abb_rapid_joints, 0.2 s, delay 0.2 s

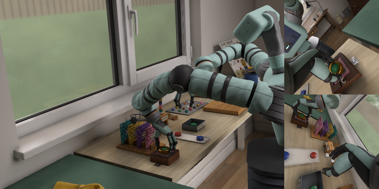R joints 93 95 -73 131 -120 60 -154, 496 -228 133, 0 0 -100, 90 44 0, 40, tips 13 13 105, 17 66 105, 3 66 105. L joints 124 24 -127 63 -64 111 -13, 523 74 50, 0 0 -100, 96 -27 0, 39, tips 13 -11 104, 17 -64 106, 3 -62 105. Torso joints 129. Base. Camera 188 1308 622, 31 -91 -26, -95 -30 -7
T_ROB_R: MoveAbsJ [93.4,94.7,-73.0,131.0,-120.1,59.6,-154.4], vmax, fine, tool0;
T_ROB_R: g_MoveTo 39.6;
T_ROB_R: Set_thumb [12.8,13.5,104.5];
T_ROB_R: Set_index [17.5,65.7,105.3];
T_ROB_R: Set_middle [3.3,65.7,104.9];
T_ROB_L: MoveAbsJ [124.1,24.0,-126.8,63.2,-63.6,111.3,-13.0], vmax, fine, tool0;
T_ROB_L: g_MoveTo 38.9;
T_ROB_L: Set_thumb [13.0,-11.3,104.5];
T_ROB_L: Set_index [17.2,-63.6,105.6];
T_ROB_L: Set_middle [3.4,-62.1,104.9];
Set_torso [128.9];
Set_base [0.0,0.0,0.0];

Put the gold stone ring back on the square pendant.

T_ROB_R: MoveAbsJ [93.2,94.4,-73.2,130.8,-120.4,59.5,-154.2], vmax, fine, tool0;
T_ROB_R: g_MoveTo 39.5;
T_ROB_R: Set_thumb [12.8,12.9,104.6];
T_ROB_R: Set_middle [3.3,65.7,104.8];
T_ROB_L: MoveAbsJ [130.3,19.9,-126.9,76.2,-84.9,105.9,-42.2], vmax, fine, tool0;
T_ROB_L: g_MoveTo 24.3;
T_ROB_L: Set_thumb [13.3,-29.4,101.7];
T_ROB_L: Set_index [17.1,-53.8,104.3];
T_ROB_L: Set_middle [4.1,-55.3,102.8];
Set_torso [130.0];
Set_base [-0.1,0.1,0.0];
